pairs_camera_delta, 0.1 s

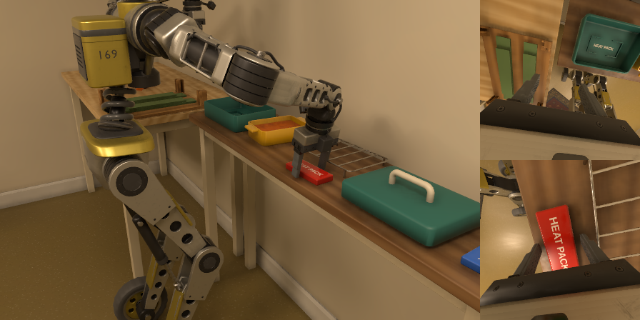R 180 22 1111, -9 83 55, 86 -21 47, 76. L -166 -426 1577, 2 92 38, 46 33 -82, 76. Base. Camera 471, -2 -92 -39

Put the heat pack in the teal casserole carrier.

R: position x=+0 y=+3 z=+1 rotation rx=+0.0 ry=+0.1 rz=-0.1 | L: position x=+0 y=+0 z=+0 | base forward=+0 left=+0 turn_left=+0.0
